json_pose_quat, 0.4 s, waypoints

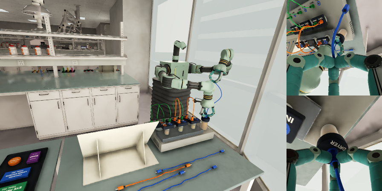R 571 -181 176, 2 15 -99, 12 98 15, 8, tips 0 -13 130, 10 7 132, -9 6 132. L 508 -53 411, -2 -42 -91, 3 91 -42, 0, tips 0 8 133, 6 -4 133, -6 -5 133. Base. Camera 1080 -1126 658, -77 54 -33, 56 83 4
{"right": {"position": [0.571, -0.181, 0.176], "rotation": [0.008, 0.060, 0.995, 0.076], "gripper": 0.008, "thumb": [0.000, -0.013, 0.130], "index": [0.010, 0.007, 0.132], "middle": [-0.009, 0.006, 0.132]}, "left": {"position": [0.508, -0.053, 0.411], "rotation": [0.006, -0.018, -0.977, 0.215], "gripper": 0.000, "thumb": [0.000, 0.008, 0.133], "index": [0.006, -0.004, 0.133], "middle": [-0.006, -0.005, 0.133]}, "base": [0.000, 0.000, 0.000]}

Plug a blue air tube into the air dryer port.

{"right": {"position": [0.571, -0.181, 0.177], "thumb": [0.000, -0.015, 0.130], "index": [0.011, 0.007, 0.132], "middle": [-0.009, 0.007, 0.132]}, "left": {"gripper": 0.014, "thumb": [0.000, -0.009, 0.119], "index": [-0.015, 0.009, 0.110], "middle": [0.015, 0.009, 0.110]}}
